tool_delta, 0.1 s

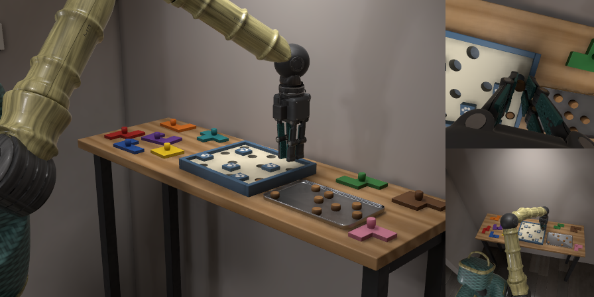R 166 528 1585, 1 100 0, 60 -1 -80, 19. Base. Camera 597, 0 31 95, 100 1 0

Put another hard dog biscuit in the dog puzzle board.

R499500508500500500495 B500500500
